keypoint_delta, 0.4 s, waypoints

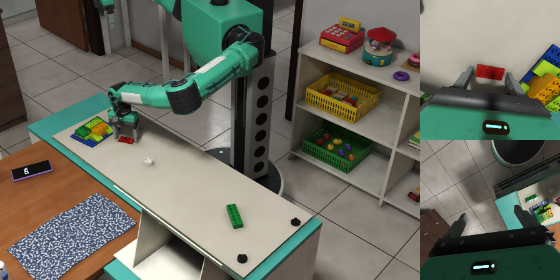R -459 900 2112, 1 100 0, 51 0 -86, 110. L -347 1198 1654, 1 100 -1, -95 1 31, 77. Base. Camera 1224, -1 59 81, 100 1 0

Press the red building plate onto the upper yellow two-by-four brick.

R501500501498500499498501498 L500503500537499487461500512 B500500500
